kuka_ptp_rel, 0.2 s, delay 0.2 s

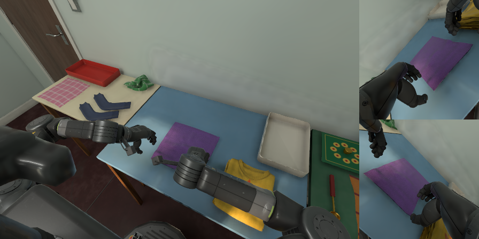R joints 80 40 -79 135 46 -93 79, 388 -81 110, 1 0 -100, 98 19 2, 50, tips 15 14 124, 21 79 125, 4 79 125, -12 80 122, -28 82 109. L joints 68 51 -65 138 48 -87 61, 388 135 108, 1 0 -100, -95 30 -1, 49, tips 15 -15 124, 21 -79 125, 4 -79 125, -13 -79 121, -27 -81 110. Torso joints 243. Base. Camera 109 -204 725, 58 34 -74, 45 -89 -5

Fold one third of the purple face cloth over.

R: PTP_REL {A1 0.18, A2 -0.20, A3 0.03, A4 1.03, A5 -0.11, A6 -0.91, A7 0.80}
R: GRIP(50.0)
L: PTP_REL {A1 0.00, A2 0.42, A3 0.16, A4 1.18, A5 -0.10, A6 -0.40, A7 0.60}
L: GRIP(49.3)
SET_base({forward 2.2, left -0.5, turn_left -0.02})
